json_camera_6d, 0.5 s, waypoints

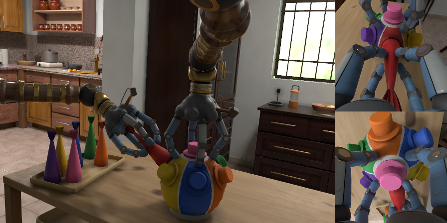R 80 125 889, -7 98 19, -99 -5 -9, 88, tips 0 -53 179, 54 0 178, 0 54 179, -54 0 178. L -57 108 963, 74 59 -32, 5 -52 -86, 36, tips 0 26 178, 27 0 178, 0 -29 179, -28 -1 179. Camera 466, 6 -98 -19
{"right": {"position": [0.080, 0.125, 0.889], "rotation": [0.083, 0.197, -0.977, -0.994, -0.049, -0.094], "gripper": 0.088, "thumb": [0.000, -0.053, 0.179], "index": [0.054, 0.000, 0.178], "middle": [0.000, 0.054, 0.179], "ring": [-0.054, 0.000, 0.178]}, "left": {"position": [-0.057, 0.108, 0.963], "rotation": [0.666, -0.622, 0.412, 0.046, -0.516, -0.855], "gripper": 0.036, "thumb": [0.000, 0.026, 0.178], "index": [0.027, 0.000, 0.178], "middle": [0.000, -0.029, 0.179], "ring": [-0.028, -0.001, 0.179]}}

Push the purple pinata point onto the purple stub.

{"right": {"position": [0.081, 0.099, 0.882], "rotation": [0.071, 0.197, -0.978, -0.996, -0.047, -0.082], "gripper": 0.088, "thumb": [0.000, -0.054, 0.179], "index": [0.054, 0.000, 0.179], "middle": [0.000, 0.054, 0.179], "ring": [-0.054, 0.000, 0.179]}, "left": {"position": [-0.099, 0.074, 0.982], "rotation": [0.664, -0.623, 0.413, 0.046, -0.517, -0.855], "gripper": 0.051, "thumb": [0.000, 0.035, 0.178], "index": [0.035, 0.000, 0.178], "middle": [0.000, -0.035, 0.179], "ring": [-0.036, 0.000, 0.178]}}
